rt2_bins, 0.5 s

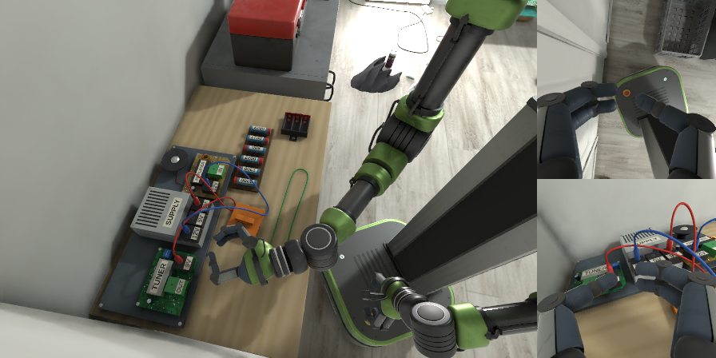R 622 -101 958, 75 -62 -22, -65 -75 -10, 21, tips 0 -20 129, 12 19 130, -12 18 130. L 281 99 742, 23 -11 -97, -43 -90 0, 21, tips 0 19 130, 12 -19 130, -12 -19 130. Base. Camera 550 135 1585, -13 -50 -86, -95 30 -3

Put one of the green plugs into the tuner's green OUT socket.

0 108 129 119 191 144 101 212 128 128 128 128 128 128 128 128 128 128 128 128 128 128 128 211 128 128 128 128 128 128 128 128 128 128 128 128
